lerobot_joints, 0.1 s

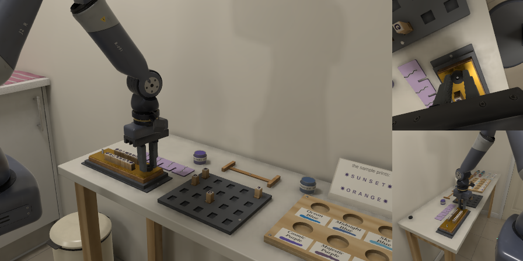R joints 10 44 101 -1 35 80, 453 -71 48, 0 -1 -100, -100 -2 0, 23. Torso joints 547. Camera -95 -801 493, 66 66 -36, 71 -70 1
{"j1.pos": 10.0, "j2.pos": 43.9, "j3.pos": 101.3, "j4.pos": -0.9, "j5.pos": 34.6, "j6.pos": 79.8, "grip.pos": 21, "t1.pos": 546.7}

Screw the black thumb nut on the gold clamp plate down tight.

{"j1.pos": 10.3, "j2.pos": 44.1, "j3.pos": 101.0, "j4.pos": -0.1, "j5.pos": 34.8, "j6.pos": 105.7, "grip.pos": 18, "t1.pos": 546.7}
